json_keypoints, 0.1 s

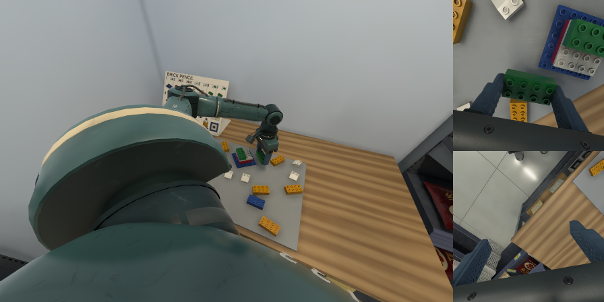R 346 -102 388, 0 0 -100, 0 100 0, 110. L 453 420 74, 0 0 -100, 23 97 0, 63. Base. Head 60 43. Camera 70 72 573, 36 63 -69, 87 -50 0
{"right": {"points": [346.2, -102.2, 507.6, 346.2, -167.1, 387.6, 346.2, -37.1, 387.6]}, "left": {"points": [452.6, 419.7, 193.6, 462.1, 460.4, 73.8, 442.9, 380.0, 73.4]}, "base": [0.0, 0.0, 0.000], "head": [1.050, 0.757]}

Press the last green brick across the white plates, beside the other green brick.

{"right": {"points": [346.4, -102.3, 507.3, 346.4, -167.3, 387.3, 346.4, -37.3, 387.3]}, "left": {"points": [438.7, 465.7, 207.6, 447.9, 501.5, 87.7, 429.2, 431.0, 87.4]}, "base": [-0.1, 0.0, 0.000], "head": [1.048, 0.757]}
